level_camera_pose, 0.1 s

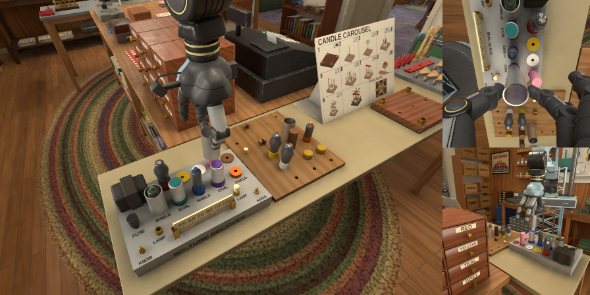R -38 341 419, 0 100 1, -42 -1 91, 34, tips 0 -31 175, 30 94 176, 0 27 178, -30 96 176. Camera 560, -2 68 73, 100 3 0
R491585355500600501458499591034t500500500i500500500m500500500r500500500

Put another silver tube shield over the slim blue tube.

R483585349500600501458499591020t500518494m500472489r500499500
